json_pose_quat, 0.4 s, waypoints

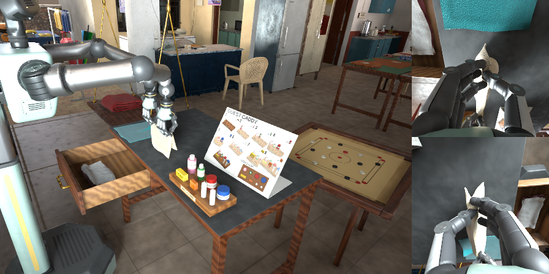R 585 -223 936, -1 -1 -100, -100 1 1, 2, tips 0 -16 143, 23 -9 142, 0 4 148, -23 0 143. L 588 -51 938, 0 0 -100, 100 0 0, 2, tips 0 14 143, 23 1 143, 0 -5 148, -23 9 143. Base. Camera -61 -1347 1565, 56 70 -45, 79 -61 4
{"right": {"position": [0.585, -0.223, 0.936], "rotation": [0.005, 0.703, -0.712, 0.000], "gripper": 0.002, "thumb": [0.000, -0.016, 0.143], "index": [0.023, -0.009, 0.142], "middle": [0.000, 0.004, 0.148], "ring": [-0.023, 0.000, 0.143]}, "left": {"position": [0.588, -0.051, 0.938], "rotation": [0.002, 0.708, 0.706, -0.001], "gripper": 0.002, "thumb": [0.000, 0.014, 0.143], "index": [0.023, 0.001, 0.143], "middle": [0.000, -0.005, 0.148], "ring": [-0.023, 0.009, 0.143]}, "base": [0.000, 0.000, 0.000]}

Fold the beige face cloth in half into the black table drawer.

{"right": {"position": [0.547, -0.196, 0.950], "rotation": [0.015, 0.702, -0.712, -0.008], "gripper": 0.000, "thumb": [0.000, -0.001, 0.136], "index": [0.023, -0.010, 0.141], "middle": [0.000, -0.011, 0.141]}, "left": {"position": [0.550, -0.024, 0.951], "rotation": [-0.003, 0.710, 0.704, -0.010], "gripper": 0.000, "thumb": [0.000, -0.001, 0.136], "index": [0.023, 0.001, 0.142], "middle": [0.000, 0.011, 0.140], "ring": [-0.023, 0.010, 0.142]}}
